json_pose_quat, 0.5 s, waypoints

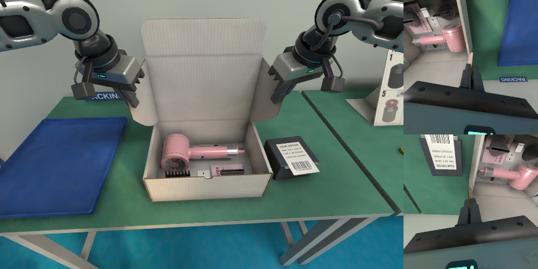R 510 -222 249, 30 10 -95, -34 94 -1, 3. L 516 136 250, 30 -12 -95, 38 93 0, 3. Base. Head -4 44. Camera 122 -6 509, 72 -5 -69, -7 -100 0
{"right": {"position": [0.510, -0.222, 0.249], "rotation": [0.159, -0.173, 0.972, 0.025], "gripper": 0.003}, "left": {"position": [0.516, 0.136, 0.250], "rotation": [0.159, 0.190, 0.968, -0.030], "gripper": 0.003}, "base": [0.000, 0.000, 0.000], "head": [-0.069, 0.767]}

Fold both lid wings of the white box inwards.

{"right": {"position": [0.503, -0.187, 0.249], "rotation": [0.171, 0.026, 0.985, -0.005], "gripper": 0.004}, "left": {"position": [0.504, 0.102, 0.245], "rotation": [0.175, -0.003, 0.985, -0.001], "gripper": 0.004}, "head": [-0.068, 0.768]}
